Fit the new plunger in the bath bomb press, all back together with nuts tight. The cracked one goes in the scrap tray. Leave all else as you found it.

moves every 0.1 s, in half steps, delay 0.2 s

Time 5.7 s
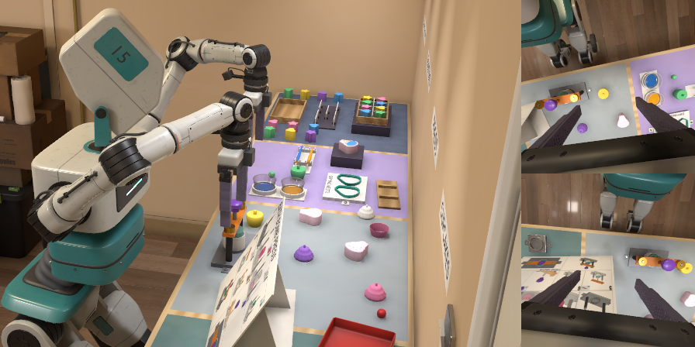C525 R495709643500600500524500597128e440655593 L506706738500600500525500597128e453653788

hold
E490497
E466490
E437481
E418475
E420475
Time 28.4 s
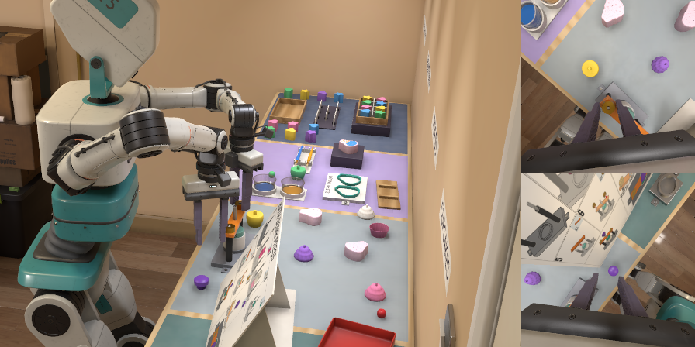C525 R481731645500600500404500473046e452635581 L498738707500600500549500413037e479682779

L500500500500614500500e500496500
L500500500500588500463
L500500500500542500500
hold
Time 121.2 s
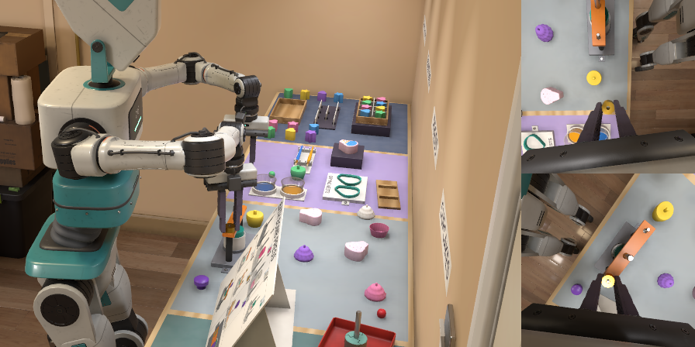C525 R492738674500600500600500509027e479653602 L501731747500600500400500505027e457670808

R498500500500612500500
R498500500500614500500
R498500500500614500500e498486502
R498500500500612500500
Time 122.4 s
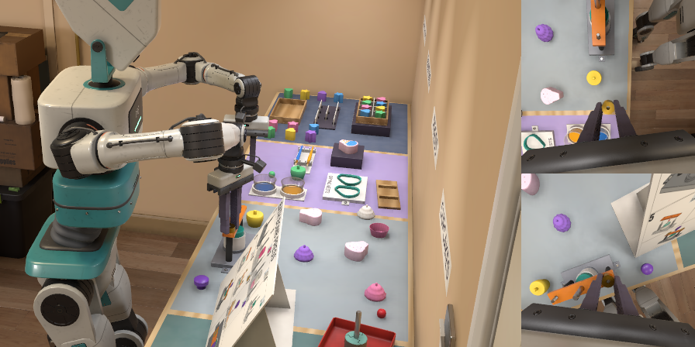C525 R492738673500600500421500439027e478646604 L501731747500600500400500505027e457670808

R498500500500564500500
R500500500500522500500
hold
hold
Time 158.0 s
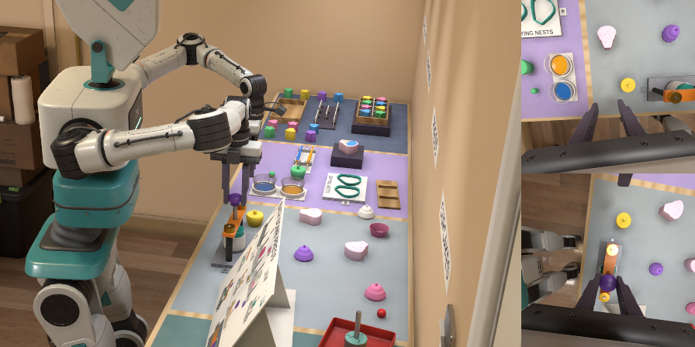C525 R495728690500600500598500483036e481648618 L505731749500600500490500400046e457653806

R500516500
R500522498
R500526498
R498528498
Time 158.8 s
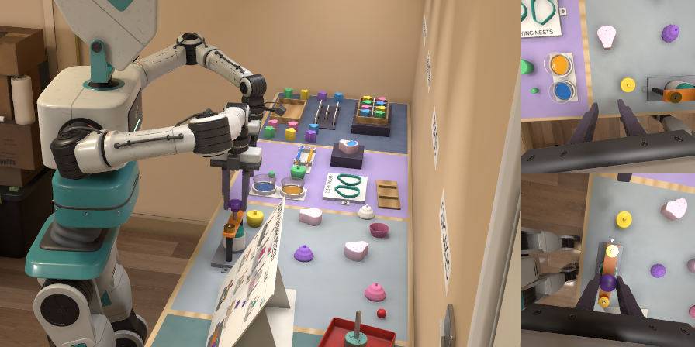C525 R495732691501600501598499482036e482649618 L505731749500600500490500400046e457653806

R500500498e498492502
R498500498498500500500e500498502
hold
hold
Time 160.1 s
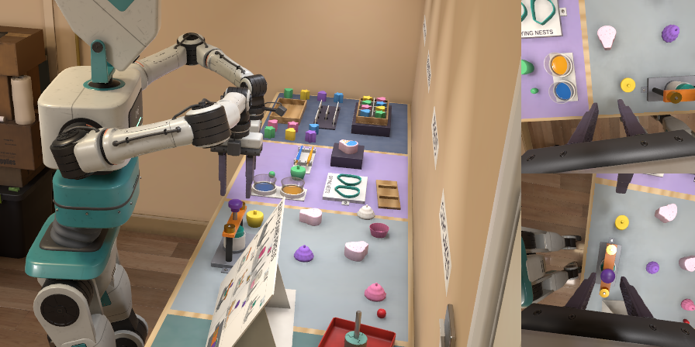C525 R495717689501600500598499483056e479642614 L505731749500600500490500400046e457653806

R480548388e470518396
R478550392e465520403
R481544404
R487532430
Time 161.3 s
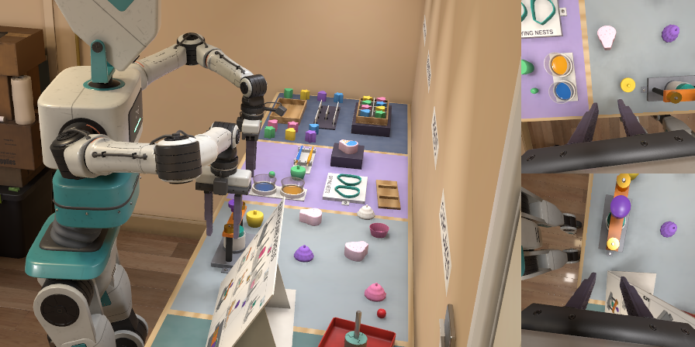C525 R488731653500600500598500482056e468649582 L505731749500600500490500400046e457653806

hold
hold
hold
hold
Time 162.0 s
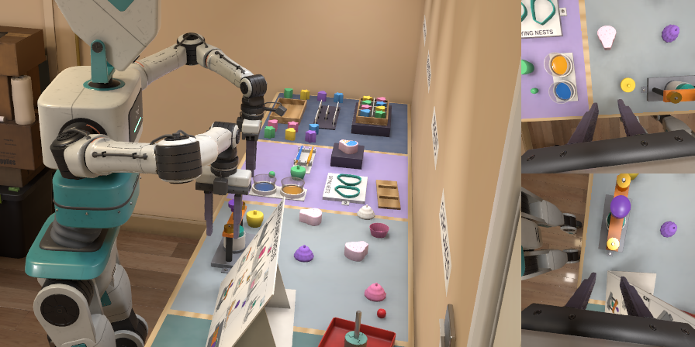C525 R488731653500600500598500482056e468649582 L505731749500600500490500400046e457653806

done
